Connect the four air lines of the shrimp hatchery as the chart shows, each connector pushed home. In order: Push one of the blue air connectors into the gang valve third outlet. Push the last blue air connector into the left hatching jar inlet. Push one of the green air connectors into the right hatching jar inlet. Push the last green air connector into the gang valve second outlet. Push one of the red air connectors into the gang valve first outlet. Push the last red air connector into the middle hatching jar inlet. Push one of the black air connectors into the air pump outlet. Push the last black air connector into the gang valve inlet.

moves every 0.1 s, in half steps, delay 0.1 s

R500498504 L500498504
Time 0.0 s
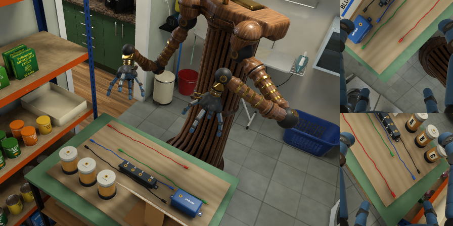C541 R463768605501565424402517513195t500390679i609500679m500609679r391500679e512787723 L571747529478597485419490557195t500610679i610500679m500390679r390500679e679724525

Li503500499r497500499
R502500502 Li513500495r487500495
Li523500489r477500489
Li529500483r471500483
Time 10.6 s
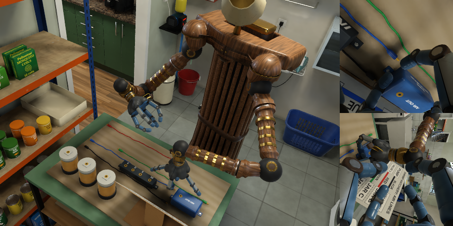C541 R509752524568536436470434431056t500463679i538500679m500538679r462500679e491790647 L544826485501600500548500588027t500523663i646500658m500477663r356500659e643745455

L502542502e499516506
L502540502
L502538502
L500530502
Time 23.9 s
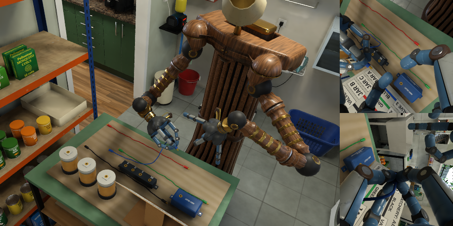C541 R537766502568536436470434431008t500485675i512500674m500512673r485500674e500796635 L568756505460584537568500573027t500524663i646500657m500477663r354500658e689740464

R500498504
R496500504502500502500 L500500502502500500500
R479506508507500507500 L491508491506500505500
R459516512515500514500 L478520480507500507500
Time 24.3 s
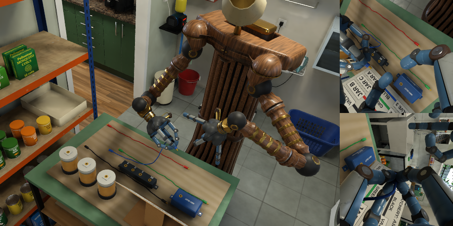C541 R535767503567539437472435429008t500485675i512500674m500512673r485500674e498795634 L568756504459583538568500573027t500524663i646500657m500477663r354500658e689743465

R444522512522500520500 L469530469511502509500
R438526514524500523500 L464534462513502511500
R436526513526502523500 L460538458515500514500e489552525
R436526513526502525500 L460538458514500516500e485550525
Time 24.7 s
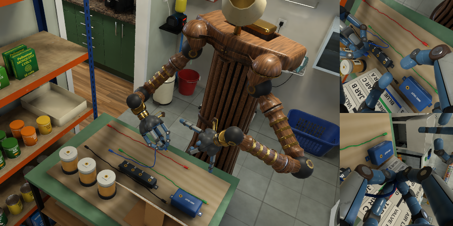C541 R521773505559559445481445419008t500485675i512500674m500512673r485500674e485785633 L559764496453574547569498572027t500524663i646500657m500477663r354500658e687754470

R438526514526502525500 L462538458514500516500e480550522
R438526514526502525500 L460540460515500514500
R436526513526502525500e450438483 L460538460513500513500
R434528513526502525500e454438483 L464534462513500511500
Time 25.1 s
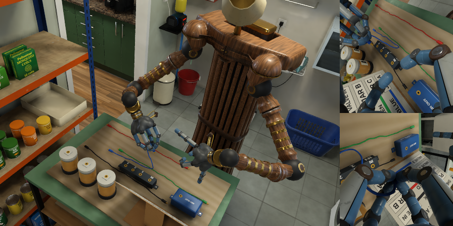C541 R506781508545579458489458410008t500485675i512500674m500512673r485500674e474772630 L550773486446562556570497571027t500524663i646500657m500477663r354500658e682765474

R436528513526502525500 L471528471511500509500
R438526514526502525500 L478520478507498507500
R438526514523502527500 L489510489504498504500
R438528514523502527500m499479486r530497478
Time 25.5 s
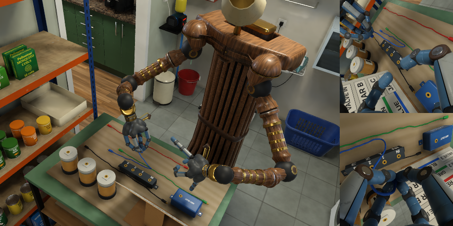C541 R491788510528592474494474404008t500485675i512500674m500512673r485500674e466761626 L545778480443555561571496571027t500524663i646500657m500477663r354500658e678770476

R440530514526502525500
R442534512524502525500
R451544509518502520500t499519487r530497477e490472479
R463554508512502515500e497488488
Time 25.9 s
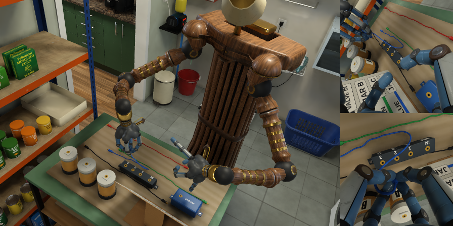C541 R478797513512599490496490401008t500485675i512500674m500512674r485500674e463753621 L545778480442555560570496571027t500524663i646500657m500477663r354500658e678770476

R479556508507500509500e505506494
R491548507e508516501
R498528504
hold
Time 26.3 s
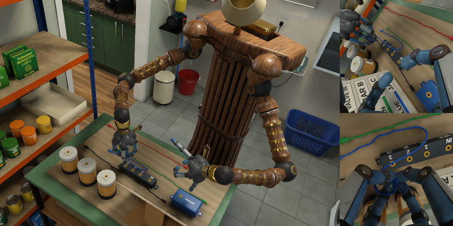C541 R474807513508599493496494400008t500485675i512500674m500512674r485500674e464755621 L545778480442555560570496571027t500524663i646500657m500477663r354500658e678770476

hold
hold
hold
hold
L498498502
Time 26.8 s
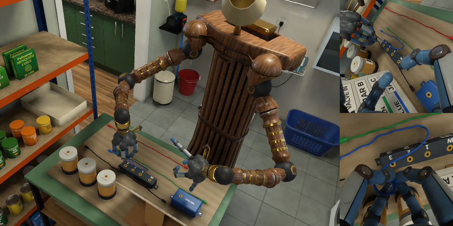C541 R474807513508599493496493400008t500485675i512500674m500512674r485500674e464755621 L545778480442555560570496571027t500524663i646500657m500477663r354500658e678770476

hold
hold
hold
R502514504
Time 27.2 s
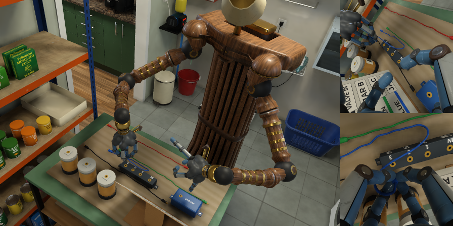C541 R474807513508599493496493400008t500485675i512500674m500512674r485500674e464755621 L545777480442555560570496571027t500524663i646500657m500477663r354500658e678770476

R502530504
R500536502
R500536502500502500500
R502530502
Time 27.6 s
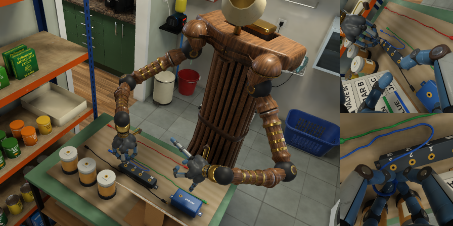C541 R474815513508599493496494400008t500485675i512500674m500512674r485500674e466759622 L545777480442555560570496571027t500524663i646500657m500477663r354500658e678770476

R502522504
R500516504
R500512502
R500508502
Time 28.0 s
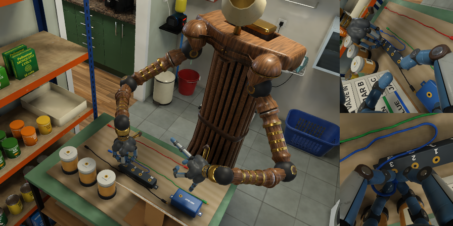C541 R474819513508599493495494400008t500485675i512500674m500512674r485500674e467761622 L545777480442555560570496571027t500524663i646500657m500477663r354500658e678770476

R502508502
Rt499519487m500480487
hold
hold
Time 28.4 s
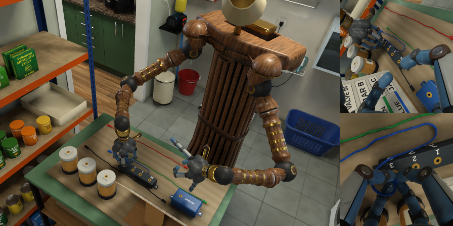C541 R474820513508599493495494400008t500485675i512500674m500512674r485500674e468761622 L545777480442555560570496571027t500524663i646500657m500477663r354500658e678770476

R500506502
R500510502e498496496
R502514502
R502516504
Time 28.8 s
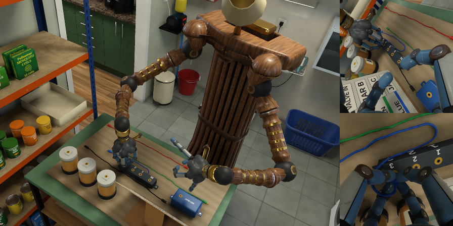C541 R474821513508599493495494400007t500485675i512500674m500512674r485500674e467761622 L545777480442555560570496571027t500524663i646500657m500477663r354500658e678770476

R502524504
R502528502
R500522502
R500520502t500518489i474500481m500475482r527500481
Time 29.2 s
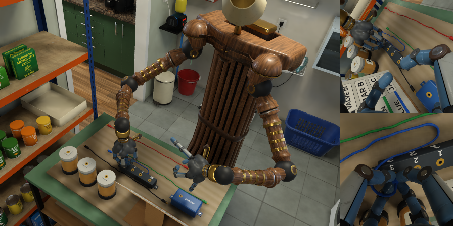C541 R474822513508599493496493400007t500485674i512500674m500512673r486500674e468762622 L545777480442555560570496571027t500524663i646500657m500477663r354500658e678770476

R500510502
R500502502
R502496502
R502494502
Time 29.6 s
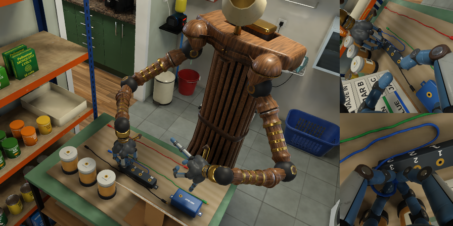C541 R474822513508599494495494400007t500485675i512500674m500512674r485500674e468762622 L545778480442555560570496571027t500524663i646500657m500477663r354500658e678770476

R502492502
hold
hold
R500496502t500514491i480500486m500481487r522500486
R500498502t500505497i493500496m500493496r508500496
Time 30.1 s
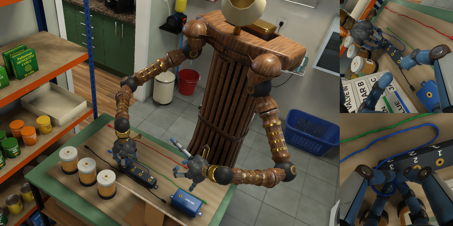C541 R475822513508599493495494400008t500485675i512500674m500512674r485500675e468762622 L545777480442555560570496571027t500524663i646500657m500477663r354500658e678770476

Rt500499500i501500500m500501500r499500500
Rt500499500i501500500m500501500
Rt500499499i501500499m500501499r499500499
Rt500498499i502500499m500502499r498500499 L497498506498502500500
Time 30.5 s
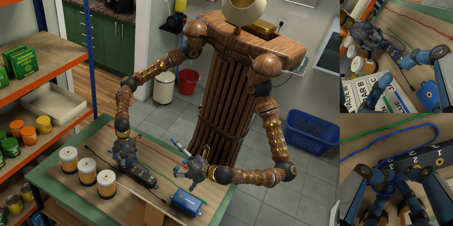C541 R474822513508599493495494400012t500482676i514500675m500514674r483500675e468761622 L545777480442555560570496571027t500524663i646500657m500477663r354500658e678770476

Rt500497500i503500500m500504500r497500500 L486500517494510501500
R502496504t500497500i503500500r497500500 L471500527490520503500
R500480504t500497501i505500502m500505502r497500501 L458502538486530503500
R498460504t500496502i507500503m500507503r495500502 L451504545483536504500e422466456
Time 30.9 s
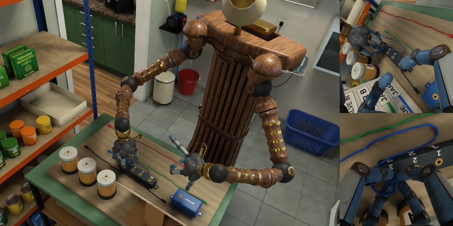C541 R475820513508599493495494400020t500478676i518500674m500518674r480500675e467761622 L540778485451559564580502560027t500524663i646500657m500477663r354500658e669767471

R500446504t500495503i508500504m500508504r494500503 L448504551485538506500e416466459
R502438502i506500503m500507503r495500503 L451504549485540506500
R502426504t500497501i504500502r496500502e481464486 L453504545483538506500
R501414510t500496501i505500501m500505501r496500501e479460494 L457504544483538508500
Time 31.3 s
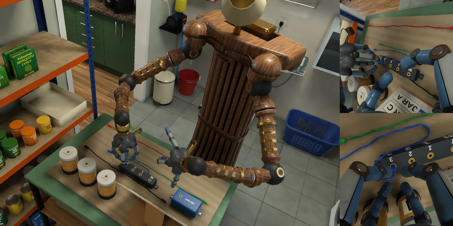C541 R474806513508599493495493400033t500474678i526500678m500526678r474500678e464755621 L529780495469565569594512532027t500524663i646500657m500477663r354500658e651759463

R495422532488504495500t500491500i510500500m500509500r491500500e486488537 L459504542483538508500
R490438555477510490500t500490500i511500500m500510500r490500500 L459506542483538508500
R486452575469514487500 L457508542485538508500
R484460581467514485500 L458510540487538509500
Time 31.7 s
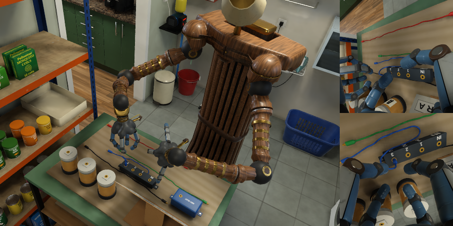C541 R473792523512597477488479403053t500463679i536500679m500536678r464500678e463758638 L520782503485572568598520500027t500524663i646500657m500477663r354500658e632753460

R484464579465514484500 L460510536485538510500
R486464577465514484500e553564610 L460512532483538512500e419466502
R488464577468514483500 L463514528485538510500e419466506
R488462577468514481500 L463514526487538511500e420470512
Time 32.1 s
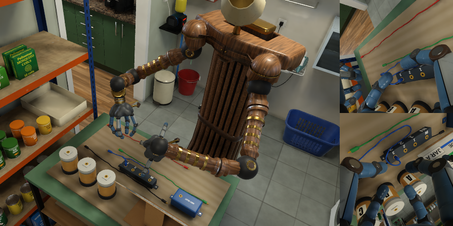C541 R469783540520585452474457414055t500462679i538500679m500537678r463500679e475773663 L511785510500579562591526468027t500524663i646500657m500477663r354500658e614747460

R488464577466512480500 L459514526487538513500
R488466577466510480500 L459514526485538512500
R488466575468510479500 L457516526485536512500
R488464573468510479500 L455514523487536513500
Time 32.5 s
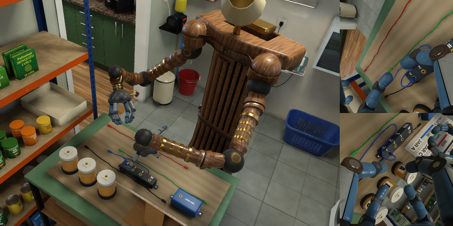C541 R466774556526566429459442430055t500462679i538500679m500537678r463500679e495787677 L501789516509585552574529440027t500524663i646500657m500477663r354500658e597741464

R488466573468510479500 L455514523487538513500
R489466571470508479500e567536513 L453514523487538513500e428468531
R490470561474506481500e550524507 L451512525486538515500
R493478550478504484500e536518502 L449510525486538515500
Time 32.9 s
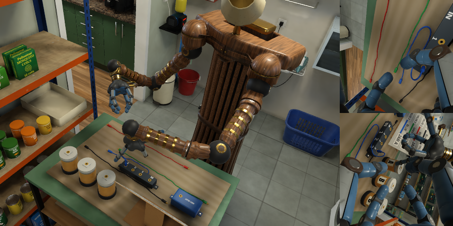C541 R462766571528544415445435448055t500462679i538500679m500537678r463500679e511796681 L490792520515591540550528418027t500524663i646500657m500477663r354500658e581735471

R497488526e518510498 L447506527486536515500
R501496506496500498500e500500498 L443504528486536517500
R504498498e494496499 L443504530488538517500
L444504532488538515500
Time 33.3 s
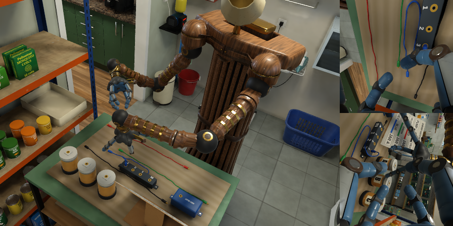C541 R462764575529538412441434452055t500462679i538500679m500537678r463500679e514798680 L476794526515595527520523405027t500524663i646500657m500477663r354500658e567729481

L442500536486538515500
L442502540486538517500
L441502542488538517500
L443500542488536517500e454476558
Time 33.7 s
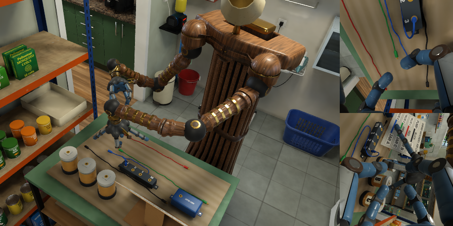C541 R462764575529538412441434452055t500462679i538500679m500537678r463500679e514798680 L462795534512598514488515402027t500524663i646500657m500477663r354500658e555724494

L445504547488536519500
L445508547488538517500
L449522541488534515500
L456538536489526513500
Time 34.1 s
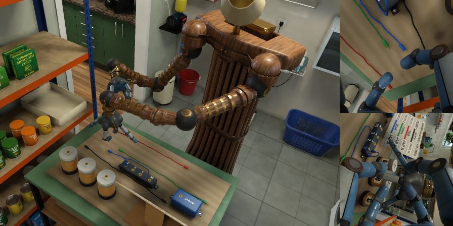C541 R462764575529538412441434452055t500462679i538500679m500537678r463500679e514798681 L449798543503600503459504409027t500524663i646500657m500477663r354500658e546721507

L471558527493514507500
L484570516e485528549
L493566505e494528534
L500554500e498526524
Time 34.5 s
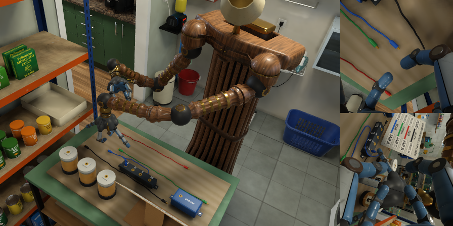C541 R462765575529538412441434452055t500462679i538500679m500537678r463500679e514798680 L443812547501600500453500412027t500524663i646500657m500477663r354500658e542727517

L506532499
hold
L504498500500500502500
L504498500
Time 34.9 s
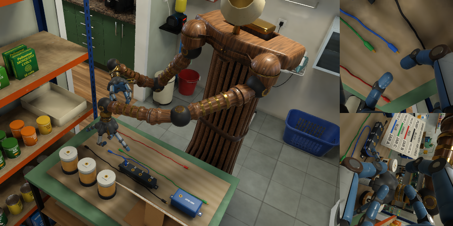C541 R462764575529538412441434452055t500462679i538500679m500537678r463500679e514798680 L443816547500600500453500412027t500524663i646500657m500477663r354500658e542729518

hold
hold
R504498498 L506498499
R507498495 L506498497
L506498497
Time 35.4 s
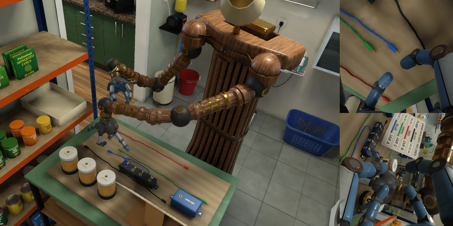C541 R462765574529538412441434452055t500462679i538500679m500537678r463500679e514798680 L443816547500600500453500411027t500524663i646500657m500477663r354500658e543729517

hold
hold
L504500500
L504520500
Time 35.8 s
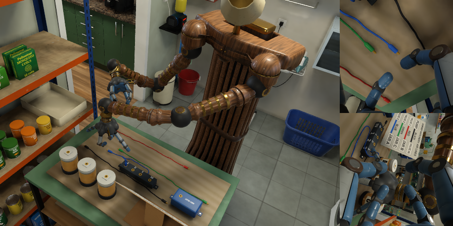C541 R462765574529538412441434452055t500462679i538500679m500537678r463500679e514798680 L444816547500600500453500411027t500524663i646500657m500477663r354500658e543729517

L504542498
L506554499
L504554498500498502500
L504548498
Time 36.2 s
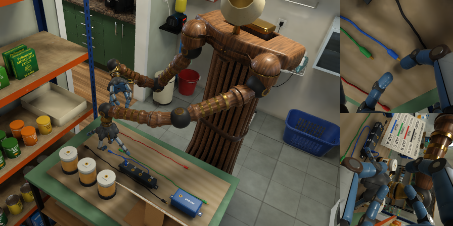C541 R462765574529538412441434452055t500462679i538500679m500537678r463500679e514798680 L444828547500600500454500411027t500524663i646500657m500477663r354500658e543735521

L504538498
L506534501
L504532500
L504522500
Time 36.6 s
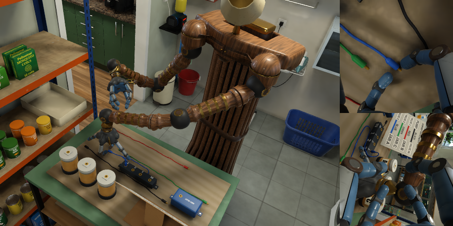C541 R462764574529538412441434452055t500462679i538500679m500537678r463500679e514798680 L444836546500600500454500411027t500524663i646500657m500477663r354500658e543739525

L504512500
hold
hold
Lt500498501m499502501
L504500498t500496501m499504501
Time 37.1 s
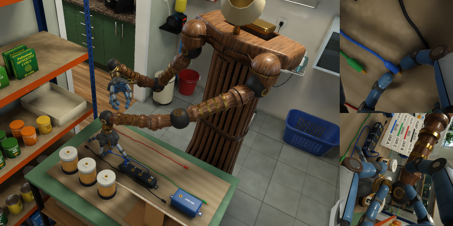C541 R462764574529538412441434452055t500462679i538500679m500537678r463500679e514798680 L444838547500600500454500411027t500523662i646500657m501477662r354500658e543740525

Lt500496500
Lt500495500m500505500
Lt500495500m500505500
Lt500495500m500505500
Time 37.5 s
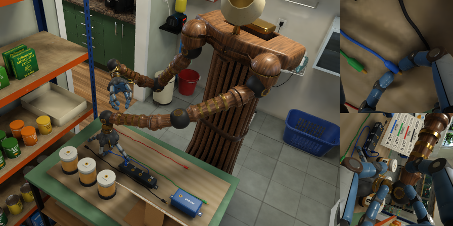C541 R462764574529538412441434452055t500462679i538500679m500537678r463500679e514798680 L444838547500600500454500411018t500518663i646500657m500481663r354500658e543740525

Lt500495500m500505500
Lt500495500m500505500
Lt500499499m500502498
Lt500497497i497500502m500506495r504500503
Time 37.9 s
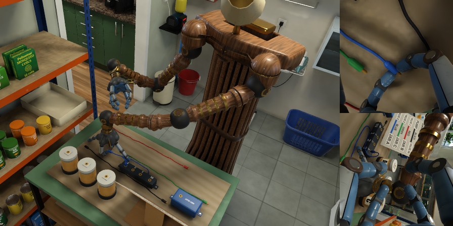C541 R462764574529538412441434452055t500462679i538500679m500537678r463500679e514798680 L444838547500600500454500411010t500513663i646500657m500484664r354500658e543740525

Lt500495495i493500506m500511492r507500506
Lt500494495i490500508m500511492r508500506
Li492500506m500511493r508500506
Lt500494496i492500506r508500506
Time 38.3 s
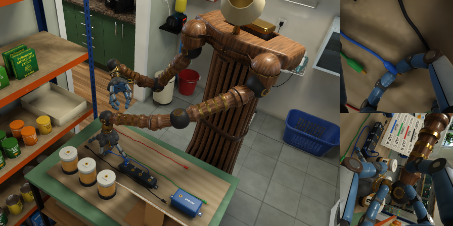C541 R462765574529538412441434452055t500462679i538500679m500537678r463500679e514798680 L444838546500600500454500411008t500513662i638500664m500485662r360500663e543740526

Li493500505r508500506
Lr508500506
hold
Li495500504r508500505
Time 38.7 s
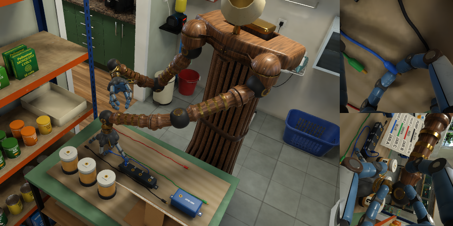C541 R462764574529538412441434452055t500462679i538500679m500537678r463500679e514798680 L444837546500600499454500411008t500513662i634500667m500485662r363500665e543739526

L504496500
L504486500e496490498
L504476498i495500503r508500505
L506462499r508500505
